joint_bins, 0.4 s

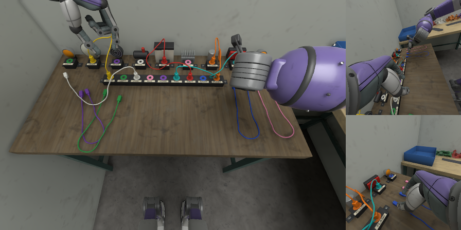R joints 95 53 -90 125 26 -106 160, 507 -243 105, 52 8 -85, 18 -98 1, 14, tips 15 26 124, 15 68 125, 7 43 74, -10 40 66. L joints 101 58 -56 105 111 -80 -14, 452 158 264, -23 -11 -97, -42 91 0, 14, tips 14 -27 124, 15 -68 126, 7 -43 74, -10 -40 66. Torso joints 420. Base. Head 0 62. Camera 155 0 482, 47 0 -88, 0 -100 0

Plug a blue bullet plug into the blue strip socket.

85 101 147 102 87 104 169 37 128 128 128 128 128 128 128 128 128 128 128 128 128 128 128 128 128 128 128 36 128 128 128 128 128 128 128 128 128 128 128 128 128 128 128 128 128 128
